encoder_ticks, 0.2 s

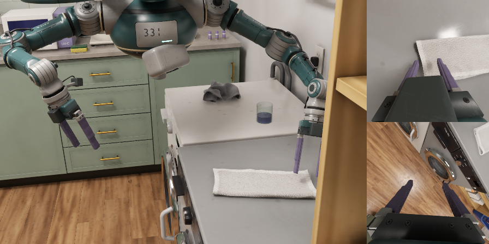R joints 51 69 -63 107 -87 76 -103, 294 -231 139, -5 34 -94, 71 67 21, 80. L joints 39 56 -51 56 92 -53 -32, 413 374 47, 36 -25 -90, -30 -94 14, 49. Torso joints 668. Camera 1396 -93 661, -91 12 -40, 14 99 -4
2634,2833,1331,3260,1062,2913,874,80,2496,2684,1465,2690,3096,1449,1690,49,668

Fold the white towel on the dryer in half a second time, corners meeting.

2634,2834,1331,3261,1060,2915,868,80,2495,2684,1466,2690,3097,1451,1690,49,668
